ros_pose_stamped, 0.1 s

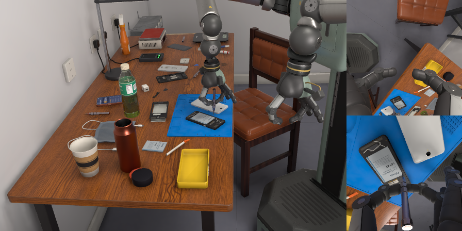R 457 -157 68, -1 5 -100, -100 -9 1, 5, tips 0 -13 129, 23 81 144, 0 10 131, -23 81 144. L 473 287 217, 18 1 -98, 98 -2 18, 26, tips 0 23 129, 23 -102 129, 0 -21 131, -23 -102 129. Base. Camera 1066 995 770, -30 -81 -49, -92 39 -8
right_pose: {position: {x: 0.4569, y: -0.1574, z: 0.0677}, orientation: {x: -0.739, y: 0.673, z: 0.021, w: 0.014}}
right_gripper: {position: 0.0050}
right_thumb: {thumb_x: 0.0000, thumb_y: -0.0129, thumb_z: 0.1290}
right_index: {index_x: 0.0230, index_y: 0.0810, index_z: 0.1443}
right_middle: {middle_x: 0.0000, middle_y: 0.0098, middle_z: 0.1307}
right_ring: {ring_x: -0.0230, ring_y: 0.0810, ring_z: 0.1443}
left_pose: {position: {x: 0.4733, y: 0.2869, z: 0.2170}, orientation: {x: 0.711, y: 0.698, z: 0.069, w: 0.062}}
left_gripper: {position: 0.0261}
left_thumb: {thumb_x: 0.0000, thumb_y: 0.0231, thumb_z: 0.1291}
left_index: {index_x: 0.0230, index_y: -0.1024, index_z: 0.1291}
left_middle: {middle_x: 0.0000, middle_y: -0.0207, middle_z: 0.1311}
left_ring: {ring_x: -0.0230, ring_y: -0.1023, ring_z: 0.1293}
base: {forward: 0.0000, left: 0.0000, turn_left: 0.000}

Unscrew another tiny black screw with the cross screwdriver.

right_pose: {position: {x: 0.4579, y: -0.1561, z: 0.0680}, orientation: {x: -0.543, y: 0.839, z: 0.016, w: 0.018}}
right_gripper: {position: 0.0000}
right_thumb: {thumb_x: 0.0000, thumb_y: 0.0081, thumb_z: 0.1119}
right_index: {index_x: 0.0230, index_y: 0.0815, index_z: 0.1439}
right_middle: {middle_x: 0.0000, middle_y: -0.0240, middle_z: 0.0986}
right_ring: {ring_x: -0.0230, ring_y: 0.0815, ring_z: 0.1439}
left_pose: {position: {x: 0.4733, y: 0.2871, z: 0.2171}, orientation: {x: 0.711, y: 0.698, z: 0.069, w: 0.062}}
left_gripper: {position: 0.0265}
left_thumb: {thumb_x: 0.0000, thumb_y: 0.0236, thumb_z: 0.1292}
left_index: {index_x: 0.0230, index_y: -0.1021, index_z: 0.1291}
left_middle: {middle_x: 0.0000, middle_y: -0.0209, middle_z: 0.1310}
